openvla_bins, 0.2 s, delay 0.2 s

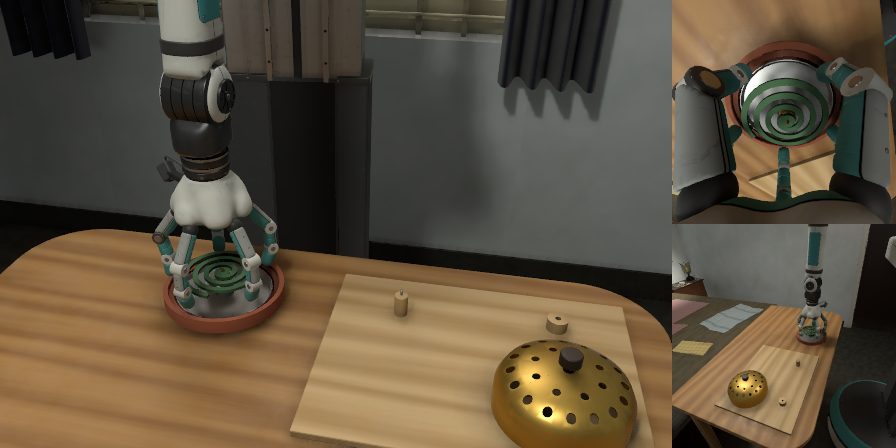R -159 63 912, 1 86 51, 99 7 -14, 120, tips 0 -68 147, 64 -21 147, 41 56 147, -40 54 147, -66 -21 146. Camera 570, -1 -86 -51

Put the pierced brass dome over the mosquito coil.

128 119 122 128 128 128 181 128 132 128 124 130 128 126 124 128 131 125 128 132 129 128
